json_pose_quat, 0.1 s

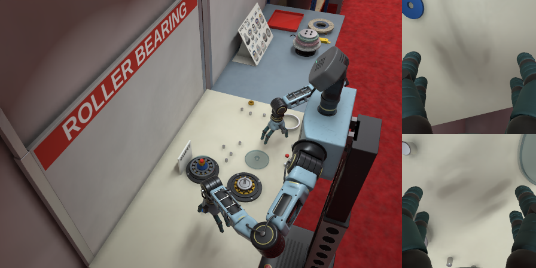R 279 -304 60, 0 1 -100, 72 69 0, 112, tips 19 -64 131, 19 64 131, -19 64 131, -19 -64 131. L 375 339 174, 0 0 -100, -92 39 0, 112, tips 19 66 131, 19 -66 131, -19 -66 131, -19 66 131. Base. Camera 49 1047 1499, 31 -62 -72, -92 -40 -5
{"right": {"position": [0.279, -0.304, 0.060], "rotation": [0.001, -0.391, -0.920, -0.003], "gripper": 0.112, "thumb": [0.019, -0.064, 0.131], "index": [0.019, 0.064, 0.131], "middle": [-0.019, 0.064, 0.131], "ring": [-0.019, -0.064, 0.131]}, "left": {"position": [0.375, 0.339, 0.174], "rotation": [0.000, 0.552, -0.834, 0.002], "gripper": 0.112, "thumb": [0.019, 0.066, 0.131], "index": [0.019, -0.066, 0.131], "middle": [-0.019, -0.066, 0.131], "ring": [-0.019, 0.066, 0.131]}, "base": [0.000, 0.000, 0.000]}

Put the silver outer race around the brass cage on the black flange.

{"right": {"position": [0.265, -0.371, 0.059], "rotation": [0.001, -0.391, -0.920, 0.001], "thumb": [0.019, -0.065, 0.131], "ring": [-0.019, -0.065, 0.131]}, "left": {"rotation": [0.000, 0.552, -0.834, 0.001]}}
